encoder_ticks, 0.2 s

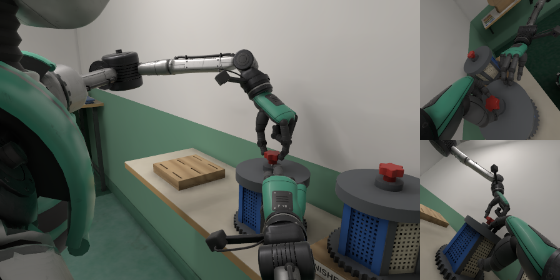R joints 40 48 -55 116 37 1 13, 502 25 119, 48 68 -55, 31 46 83, 70, tips 15 4 125, 24 89 125, 7 90 125, -10 40 66, -21 39 59. L joints 113 46 -96 90 116 -61 -32, 559 107 190, -1 2 -100, -33 94 2, 18, tips 15 -24 124, 14 -69 125, 7 -45 63, -10 -42 56, -22 -42 51. Torso joints 190. Base. Camera 153 -441 413, 39 88 -28, 91 -41 -1
2505,2591,1426,3372,2467,2061,2199,70,15,4,125,24,89,125,7,90,125,-10,40,66,-21,39,59,3333,2573,956,3069,3373,1350,1687,18,15,-24,124,14,-69,125,7,-45,63,-10,-42,56,-22,-42,51,190,0,0,2048

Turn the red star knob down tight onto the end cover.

2512,2592,1411,3361,2467,2058,2199,55,15,4,125,23,76,125,7,80,124,-10,40,66,-21,39,59,3268,2470,1020,2874,3490,1144,1314,4,13,-38,120,17,-53,121,7,-45,63,-10,-43,56,-22,-42,51,191,0,0,2048
